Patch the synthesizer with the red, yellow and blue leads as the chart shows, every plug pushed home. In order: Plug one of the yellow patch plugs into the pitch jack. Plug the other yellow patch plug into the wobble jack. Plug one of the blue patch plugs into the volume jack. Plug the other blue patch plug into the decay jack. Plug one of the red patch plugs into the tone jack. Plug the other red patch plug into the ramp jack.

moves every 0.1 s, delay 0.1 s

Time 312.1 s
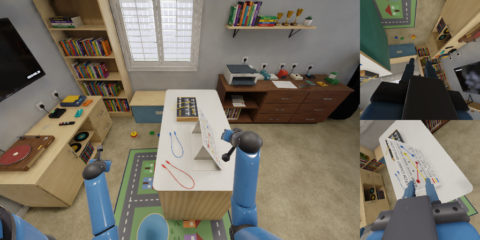C543 R560631366502571571592526471029e557652276 L393676359467571563407463493030e447657256

B506539472
B506537474
B504534476
B504531477
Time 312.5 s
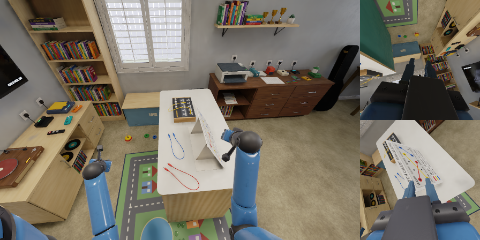C543 R560631366502571571592526470029e557652276 L393676358467571563407463493030e446657256

B504528480
L501501502 B503525482
B502521484
B503518487
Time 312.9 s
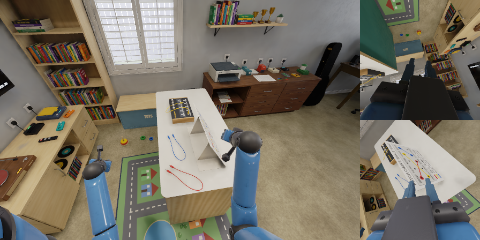C543 R560631366502571570592526470029e557652276 L393676358467571563407464493030e447657256

B502515490
B501512491
B501509493
B501505496
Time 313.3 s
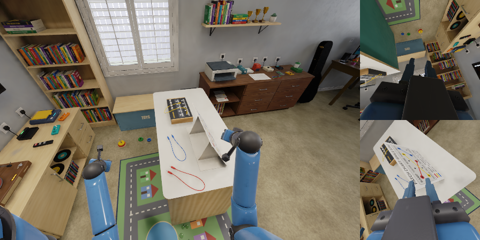C543 R560631366502571570592526470029e557652276 L393676358467571563407463493030e447657256

hold
hold
hold
hold
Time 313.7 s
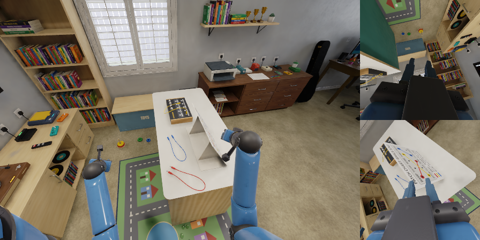C543 R560631366502571570592526470029e557652276 L393676358467571563407463493030e446657256

hold
hold
B500501499
B500504496
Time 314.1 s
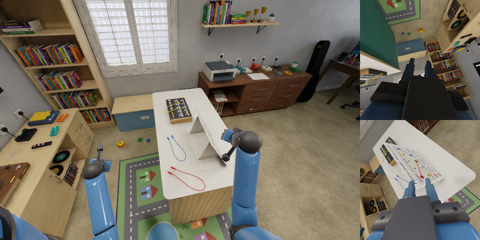C543 R560631366502571571592526470029e557652276 L393676359467571563407463493030e446657256

B501508492
B502513488
B502518484
L498503502 B502522480
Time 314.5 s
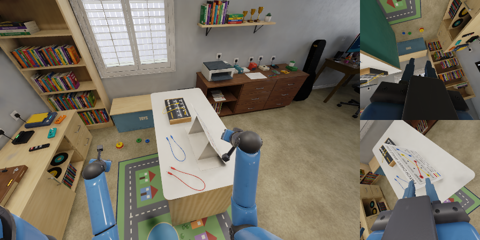C543 R559631366502571571592527470029e556652276 L392676359467571563407463493030e445657256

B503526476
B504530472
B505534469
B505537465
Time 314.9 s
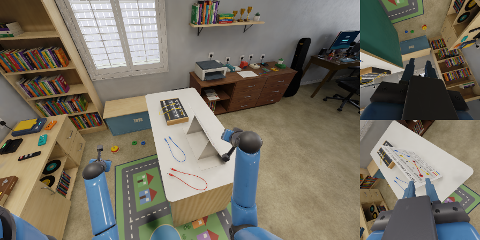C543 R559631366502571571592527471029e557652276 L393676359467571563407463493030e446657256

B506541462
B506545459
B507547456
B510551452
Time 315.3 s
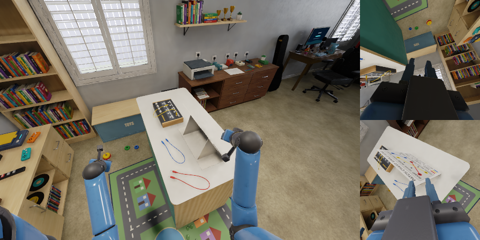C543 R559631365502571570592527470029e556652274 L393676358467571562407463493030e446657254

B510554450
B508555448
B507556447
B507559445
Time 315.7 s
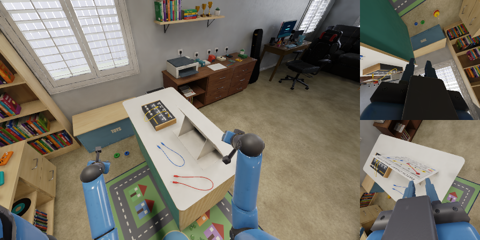C543 R559631360502571570592526470029e556652268 L393676353467571562407463493030e447657247

B508560444
B510561443
B511562442
B510563441
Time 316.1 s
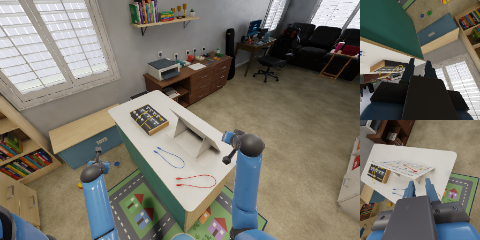C543 R559631361502571571592527471029e557652270 L393676354467571563407463493030e447657249

B510563440
B510563441
B509563441
B509562442
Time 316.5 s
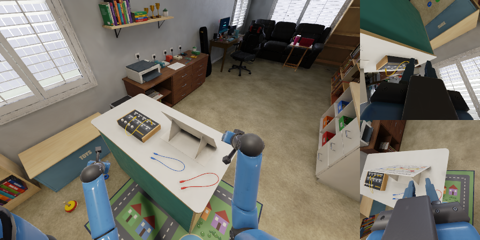C543 R559631361502571570592526471029e554652268 L393676354467571563407463493030e444657251

B510561443
B510560445
B509558447
B509556448
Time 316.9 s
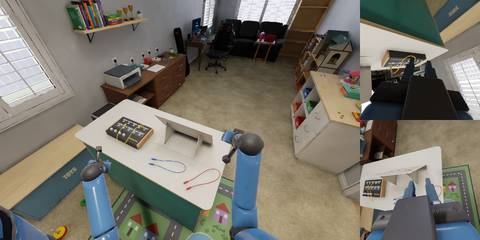C543 R559630364502570571592527471029e557652276 L393675357467570563407464493030e447657255

B509554449
B508551451
B507549454
B506546457
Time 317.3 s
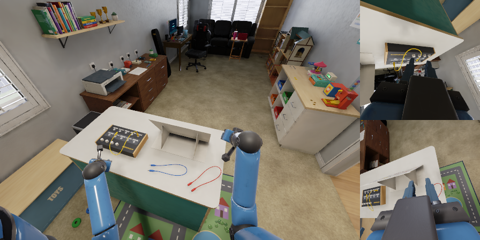C543 R560631365502571570592526470029e558652274 L393676358467571562407463493030e447657254

B505543460
B504539463
B504536467
B504532470
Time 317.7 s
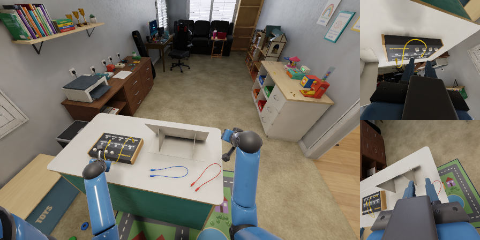C542 R560631366502571571592527471029e557652277 L393676359467571563407463493030e446657257

B504528474
B503524478
B502520481
B502515485
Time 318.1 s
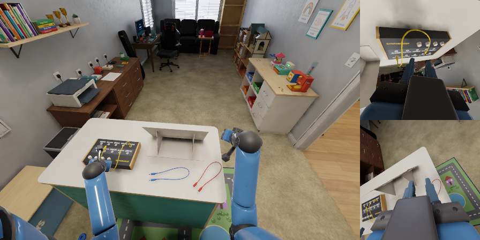C543 R560631365502571570592526470029e558652275 L393676358467571562407464493030e447657255

B501511490
B501507494
hold
hold
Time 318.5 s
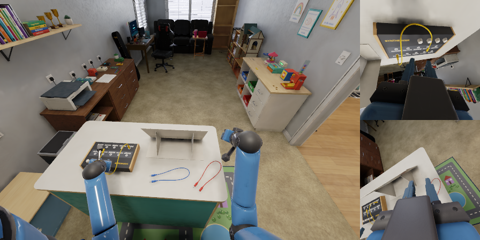C543 R560631366502571571592526471029e557652276 L393676358467571563407463493030e447657256

hold
hold
hold
hold
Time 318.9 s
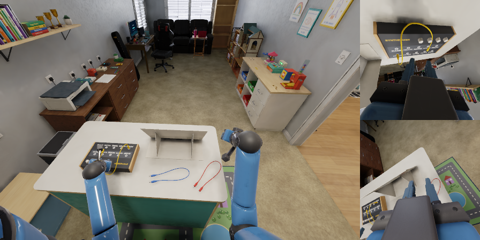C543 R559631366502571570592527470029e557652276 L393676358467571563407463493030e446657256

hold
hold
hold
hold
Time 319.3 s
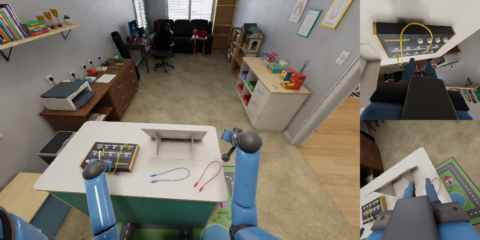C543 R560631366502571570592526470029e557652276 L393676358467571563407463493030e446657256

L493505508500500497500
L485510516500500494500
L477515524500501491500
L473518529500501489500
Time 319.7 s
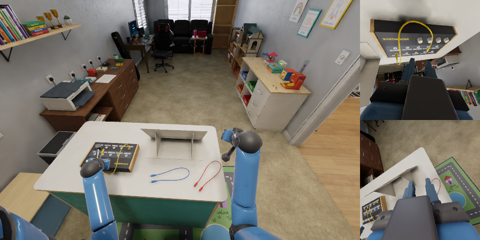C543 R559631366502571571592527471029e557652276 L390677362470572563406468493030e443657260

L470518530500501488500
L470518530501502488500
L471517530501502488500
L472516528501501488500
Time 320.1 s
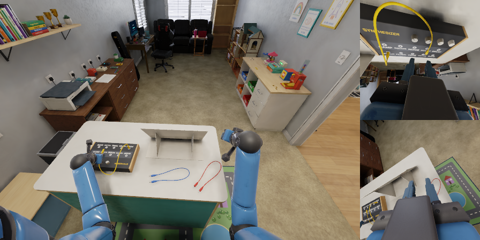C543 R560631366502571570592526471029e557652276 L377685374485576564401485495030e432652275

L477513523500500491500
L483510516500500494500
L492506509
L498503503500500499500
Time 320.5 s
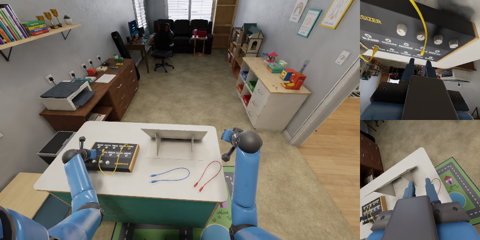C543 R560631366502571571592526471029e557652276 L368690384497577564400499496030e420645287

hold
hold
hold
hold
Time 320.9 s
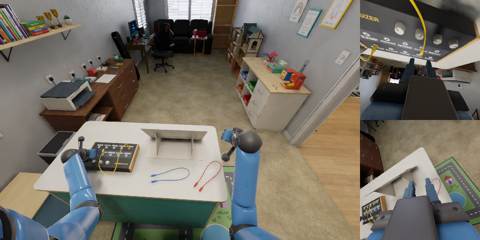C543 R559631366502571571592526470029e557652276 L367690384498576564400500496030e419644288

hold
hold
L499503503
L499504504
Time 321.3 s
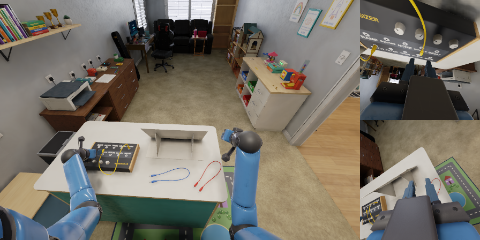C543 R560631366502571570592526470029e557652276 L367690384498576564400500496030e419644287

L499504504
hold
hold
L497514514500499500500
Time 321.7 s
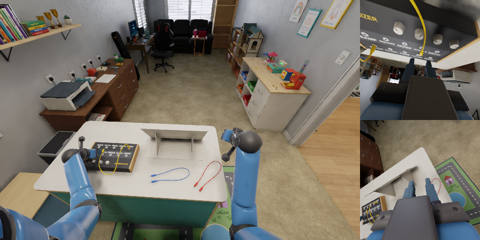C543 R559631366502571571592526470029e557652276 L367691385498576564400500496030e419644288

L494525527
L495528529
L496527524
L497522516
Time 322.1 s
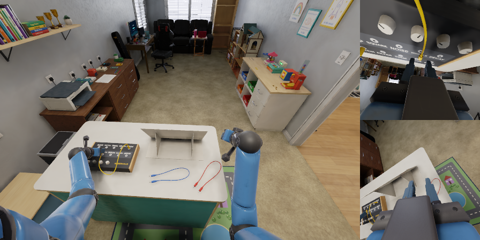C543 R559631366502571571592526470029e557652276 L365700394497576564400500496030e414638296

L498516509500499501500
L498509504
hold
L499507503
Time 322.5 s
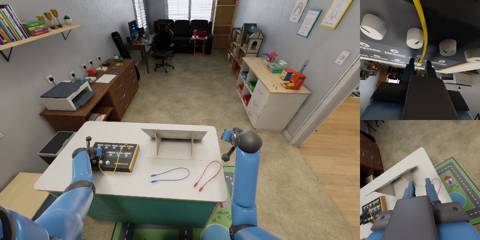C543 R559631366502571571592527471029e557652276 L365704397496576565400499495030e411633302

hold
L499507504499500500470
hold
hold
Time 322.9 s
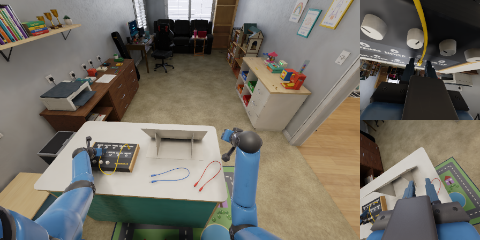C543 R559631366502571571592527471029e557652276 L365704397496576565400500494030e411633302

hold
hold
hold
hold
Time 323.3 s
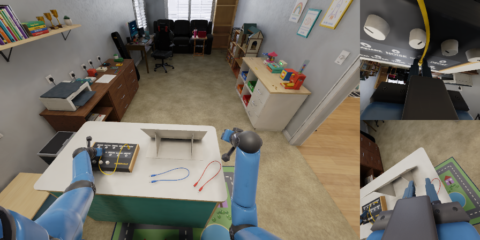C543 R559631366502571571592527471029e556652276 L365704397496576564400499494011e411633302

hold
hold
hold
L497507503
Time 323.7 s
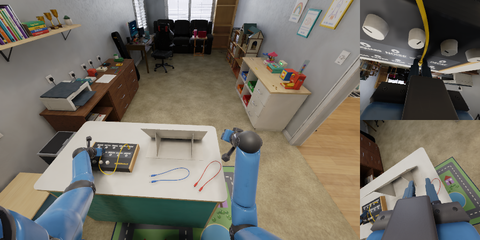C543 R559631366502571571592527471029e557652276 L365704397496576565400500495011e411632302

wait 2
L498496503499501501500
L498486502498503502500
L499484502497507506500
L500489501495510511500
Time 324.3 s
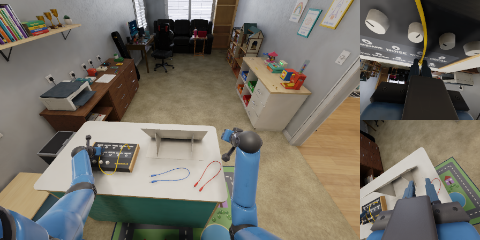C543 R560631366502571570592526470029e557652276 L365700396496577563400498497011e413634300

L500493501494512513500
L499496501493512513500
L499497502493512513500
L499498502493512512500
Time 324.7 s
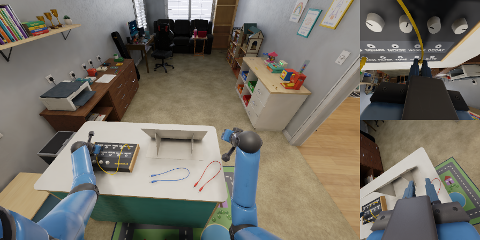C543 R559631366502571571592527470029e557652276 L365696395492581558403480515011e415635300

L499499501493512512500
L500499501494512513500
L501499501494512513500
L500499500493512512500
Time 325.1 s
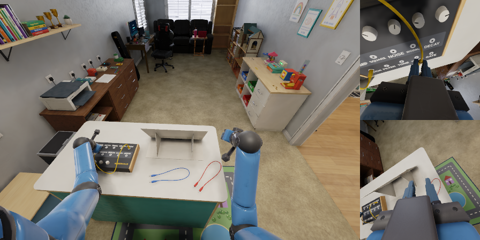C543 R560631366502571570592526470029e557652276 L366694395486585551413465535011e417635301

L499499500493512512500
L500500501493512513500
L500500501493511513500
L499499501493511513500
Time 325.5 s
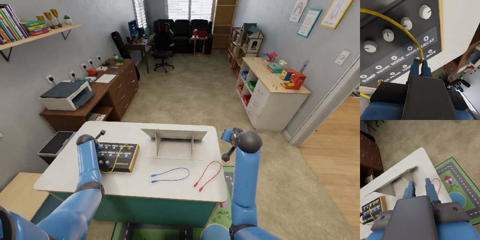C543 R559631366502571571592526470029e557652276 L366692394478586546430454554011e419636302

L500499501493512513500
L500499501493512512500
L500499501493512512500
L500499501493512513500
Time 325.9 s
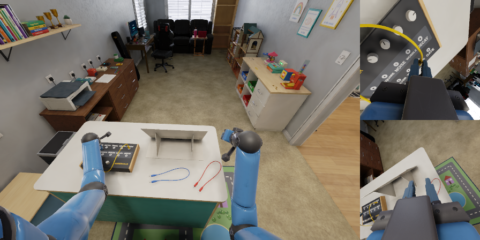C543 R559631366502571570592526470029e557652276 L366691393469586541451449570011e422637302

L500500501493512513500
L500500500493511512500
L500499501493511512500
L500499501493512513500
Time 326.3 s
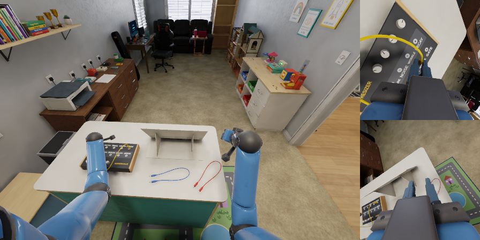C543 R559631366502571570592526470029e557652276 L366689392461584539472449582011e425638301

L500499500493512513500
L500499500493511513500
L500499501492511513500
L500500501492512512500
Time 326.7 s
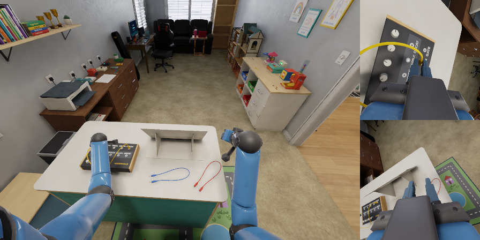C543 R559631366502571570592526470029e557652276 L366687392451579538500457590011e427640299

L500500501493512512500
L500500501493511513500
L500500500493511513500
L500500500493511513500
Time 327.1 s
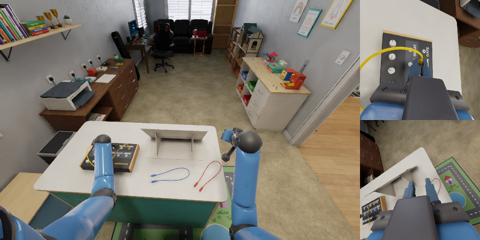C543 R559631366502571570592526470029e557652276 L367686391443573539524470592011e430642298

L500501500492511513500
L500502501492512513500
L501506501492511513500
L501509501493510512500
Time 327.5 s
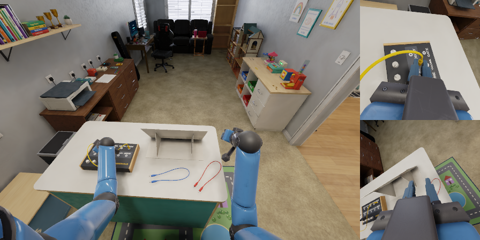C543 R559631366502571570592526470029e557652276 L367686390437565541545487589011e432645294

L500515501496507508500
L500520501498503503500
L500514502
hold
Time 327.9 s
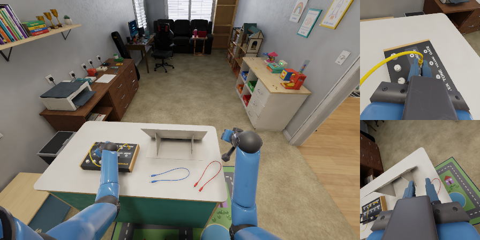C543 R559631366502571571592526470029e557652276 L367691390433560544555500584011e433646293

hold
hold
hold
L499513502
L499522501
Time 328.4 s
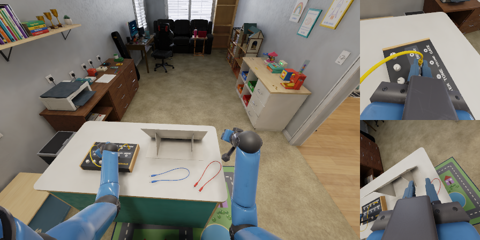C543 R559631366502571571592526470029e557652276 L367691390434561544555500584011e433646293

L499521501
L500516502
L500512503
L500509503
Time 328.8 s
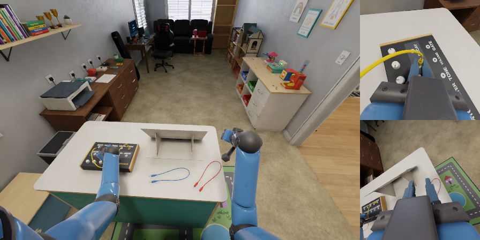C543 R560631366502571570592526470029e557652276 L367699389433561544555500584011e433645294

L500509503
L500510503
L499509503
hold
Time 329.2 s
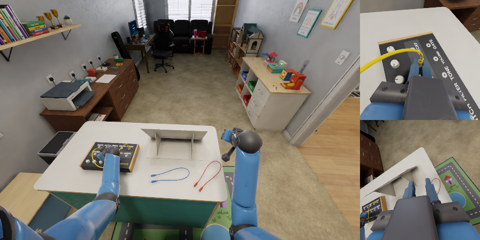C543 R559631366502571571592527471029e557652276 L367701390433560544555500584011e432644296

hold
hold
hold
hold
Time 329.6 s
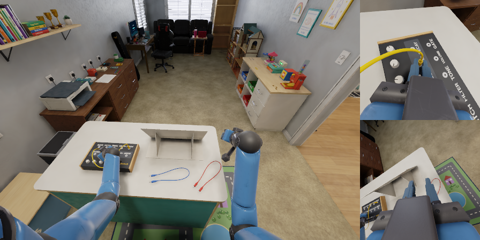C543 R559631366502571571592527470029e557652276 L367701390433560544555500584011e432644296

L500510503
L500515503
L499518503498501498500
L499519502497500496500
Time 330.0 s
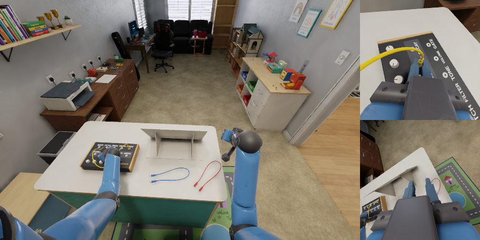C542 R559631366502571571592527471029e556652277 L367702390433559544555500584011e432644297

L498519502496500494500
L498515503495500494500
L499509502
L500505502499500498500
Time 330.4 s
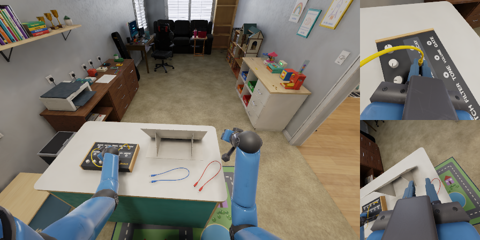C542 R559631366502571571592527471029e556652277 L366703391436564542555500583011e431643298

L500504502
hold
hold
L500504502499500500519
